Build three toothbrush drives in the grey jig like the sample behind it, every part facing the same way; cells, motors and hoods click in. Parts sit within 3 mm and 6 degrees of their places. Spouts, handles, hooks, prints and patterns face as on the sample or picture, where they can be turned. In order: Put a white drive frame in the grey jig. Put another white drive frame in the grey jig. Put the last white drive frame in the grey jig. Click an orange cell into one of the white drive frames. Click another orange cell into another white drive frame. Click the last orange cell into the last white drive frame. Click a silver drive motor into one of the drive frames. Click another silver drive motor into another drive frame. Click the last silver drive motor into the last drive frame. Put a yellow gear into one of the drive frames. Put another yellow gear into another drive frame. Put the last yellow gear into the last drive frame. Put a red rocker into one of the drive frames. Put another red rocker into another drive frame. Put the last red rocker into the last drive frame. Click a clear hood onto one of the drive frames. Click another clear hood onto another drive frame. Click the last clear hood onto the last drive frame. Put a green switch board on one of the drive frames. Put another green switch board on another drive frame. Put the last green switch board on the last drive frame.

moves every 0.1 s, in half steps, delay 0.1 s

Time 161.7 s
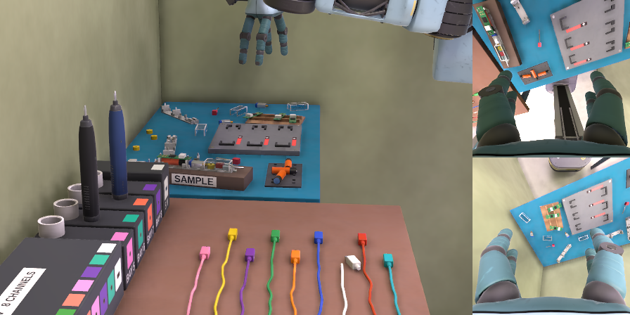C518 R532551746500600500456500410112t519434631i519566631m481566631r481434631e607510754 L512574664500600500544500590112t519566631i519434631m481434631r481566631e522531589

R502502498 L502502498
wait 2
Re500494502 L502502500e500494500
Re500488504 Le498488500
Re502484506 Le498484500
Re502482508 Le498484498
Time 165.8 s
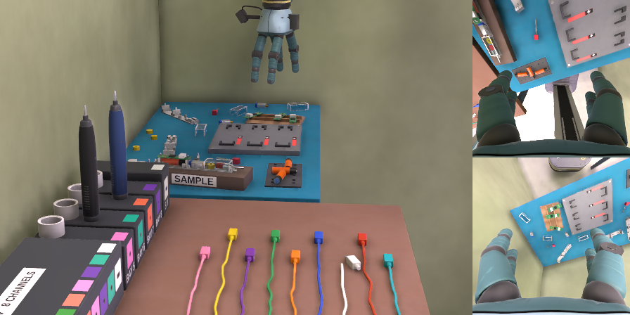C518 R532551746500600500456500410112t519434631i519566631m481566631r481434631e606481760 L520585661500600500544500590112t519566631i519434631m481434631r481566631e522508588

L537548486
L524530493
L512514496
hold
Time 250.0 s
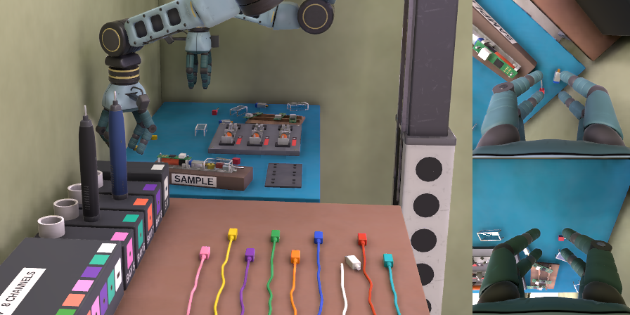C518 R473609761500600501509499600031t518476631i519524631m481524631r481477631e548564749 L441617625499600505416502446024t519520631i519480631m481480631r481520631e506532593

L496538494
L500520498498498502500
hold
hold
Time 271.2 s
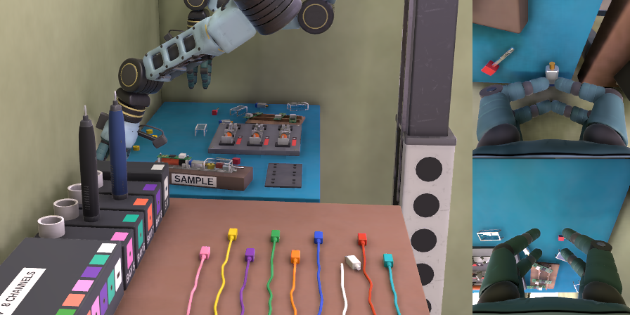C518 R473609761500600501509499600031t518476631i519524631m481524631r481477631e548564749 L431628623463593502495500400006t519511608i519490609m481494608r481506608e512539594

L512480511500514500500i500505497
L525452527500536500500
L544426546500562500500
L567410567502592500500
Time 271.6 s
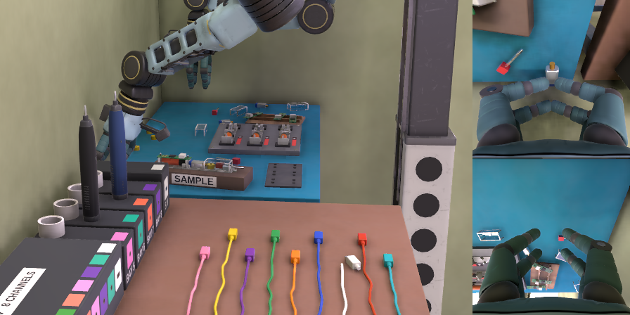C518 R473609761500600501509499600031t518476631i519524631m481524631r481477631e548564749 L435621627463593508477499403006t519512609i519490609m481494608r481506608e513535588

L585412583502614498500
L598432590502628498500
L604458592500634498500e499470480
L608478590502636500500e490482496
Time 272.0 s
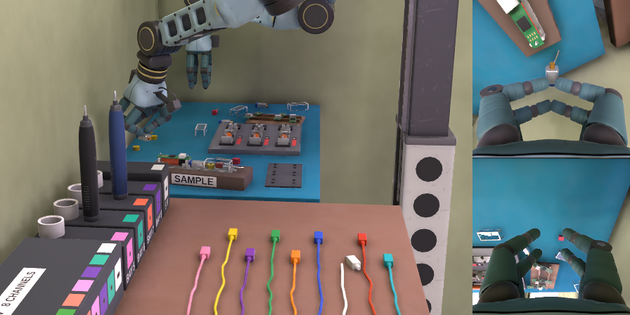C518 R473609761500600501509499600031t518476631i519524631m481524631r481477631e548564749 L451608642478593530419499442006t519512609i519490609m481494608r481506608e516528580

L610490588502636498500
L611494581502636498500
L613494577502636498500
L611496573502636498500
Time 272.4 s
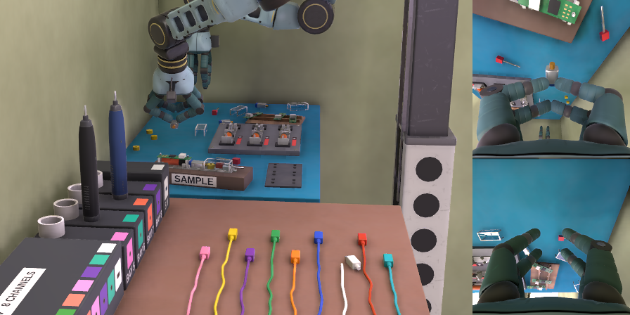C518 R473609761500600501509499600031t518476631i519524631m481524631r481477631e548564749 L470607657507593536402500519006t519512609i519490609m481494608r481506608e513528582

L611496569502638498500
L607500564500638498500
L603500560500636498500
L598502558500636498500
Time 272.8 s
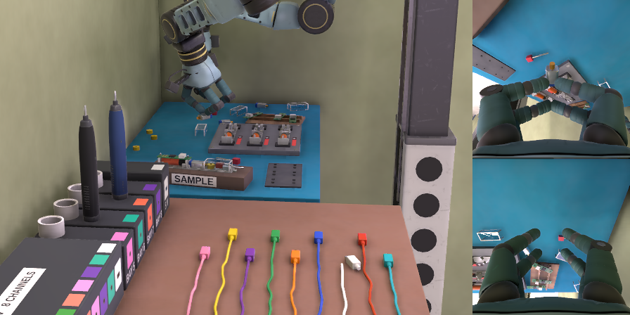C518 R473609761500600501509499600031t518476631i519524631m481524631r481477631e548564749 L487606666530593522439500580006t519512609i519490609m481494608r481506608e507530590

L594502556502634498500
L588506554502634500500
L584506553500634500500
L580508555500634500500
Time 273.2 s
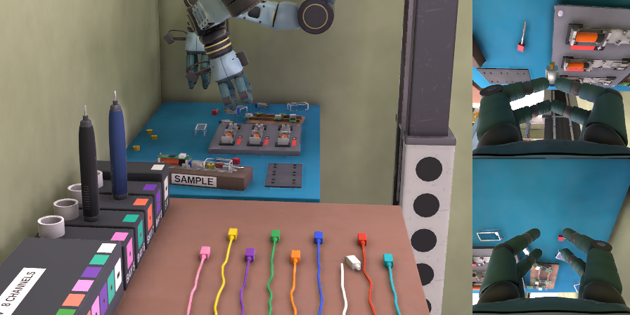C518 R473609761500600501509499600031t518476631i519524631m481524631r481477631e548564749 L504607676537593494517500599006t519512609i519490609m481494608r481506608e500533606

L576508557500634500500
L573510559500632500500
L569514561500630500500
L561526560502620500500
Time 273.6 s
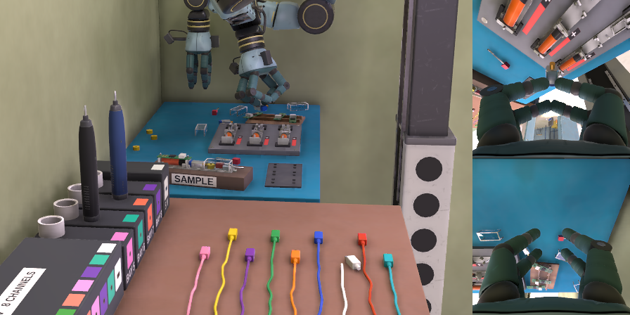C518 R473609761500600501509499600031t518476631i519524631m481524631r481477631e548564749 L518609686517593466589500546006t519512609i519490609m481494608r481506608e497534633

L552540554502604500500
L538554540502576500500
L525560525502548500500
L512552511502524500500
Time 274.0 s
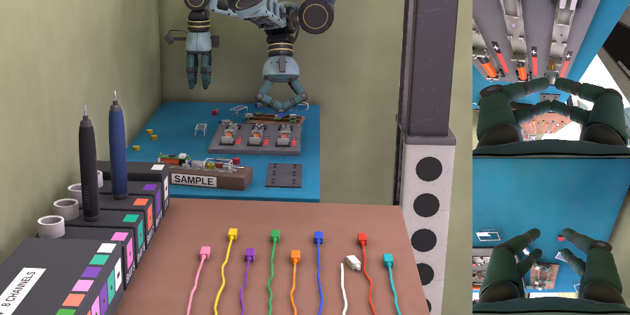C518 R473609761500600501509499600031t518476631i519524631m481524631r481477631e548564749 L524617694499592462600500496006t519512609i519490609m481494608r481506608e502536649

L506534504502510500500
L502518500
L502508500
hold
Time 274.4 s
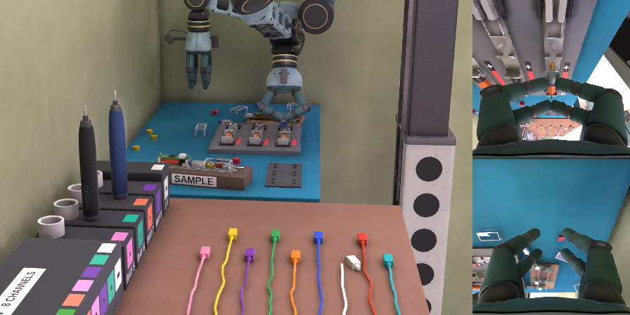C518 R473609761500600501509499600031t518476631i519524631m481524631r481477631e548564749 L525621695497593463600500491006t519512609i519490609m481494608r481506608e504537651

L502504498
hold
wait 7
L502502498
L502504496500504500500
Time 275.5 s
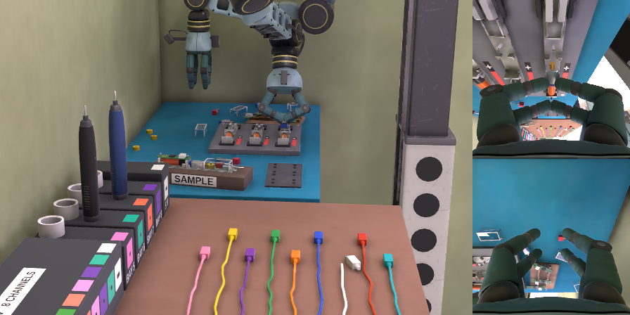C518 R473609761500600501509499600031t518476631i519524631m481524631r481477631e548564749 L525622695497593463600500492006t519512609i519490609m481494608r481506608e504538651

L504506494
L502506496
L502508498
L502512498
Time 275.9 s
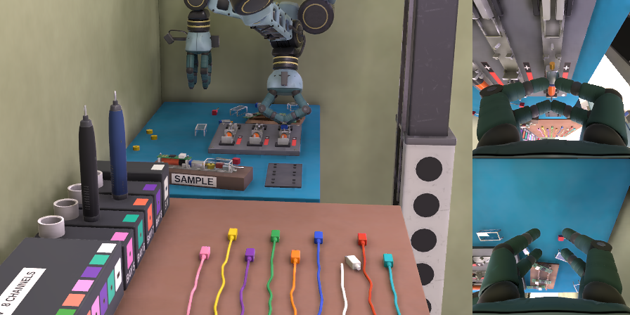C518 R473609761500600501509499600031t518476631i519524631m481524631r481477631e548564749 L525622694497593463599500490006t519512609i519490609m481494608r481506608e504538651

L502514498
L502514496
L502514496
L502514494
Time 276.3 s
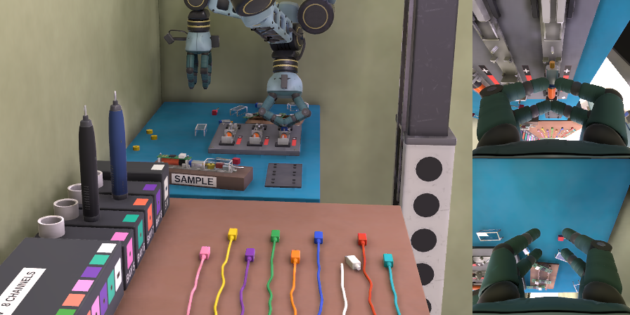C518 R473609761500600501509499600031t518476631i519524631m481524631r481477631e548564749 L525624695497593463599500490006t519511608i519490609m481494608r481506608e505539651

L502516494i500503498m500504498r500496498
L502500496
L502498494
hold
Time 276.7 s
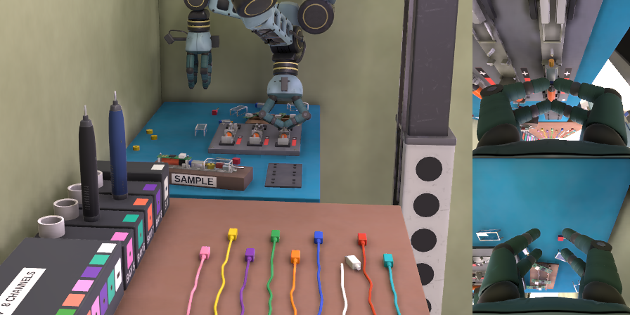C518 R473609761500600501509499600031t518476631i519524631m481524631r481477631e548564749 L525625694497593463599500490002t519510607i519491608m481494609r481506609e505539651

Lt500499500i500503499m500505497r500495497
Lt500499500i500503499
Lt500498500m500506497r500494497
Lt500498499i500503498m500507495r500493495
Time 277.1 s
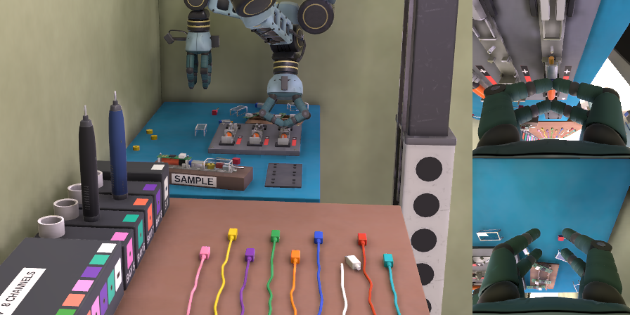C518 R473609761500600501509499600031t518476631i519524631m481524631r481477631e548564749 L525625694497593463599500490000t519508607i519494606m481494609r481506609e505539651

L502506498t500497499i500504498m500508495r500492495
L502510498t500500501i500500501m500503498r500497498
L502518500i500499501m500502498
L502522502i500499501r500498498
L502526502t500499499i500502498m500505496r500495496
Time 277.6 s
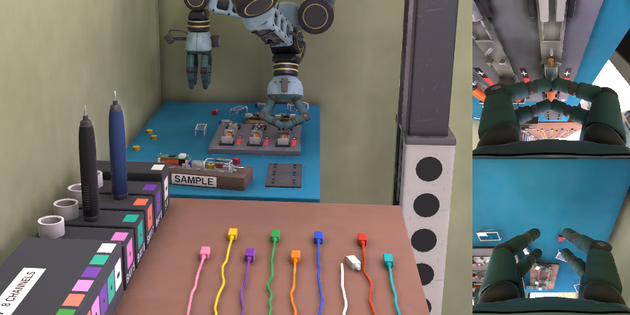C518 R473609761500600501509499600031t518476631i519524631m481524631r481477631e548564749 L525626694497593463599500490000t519507607i519494606m481494609r481506609e505539651

L500532500t500496497i500508495m500511491r500490491e518520501
L498532500498500502500t500496499m500512491r500489491e520524499
L496530498r500489491e520524497
Lt500496500m500512491r500488491e518520501
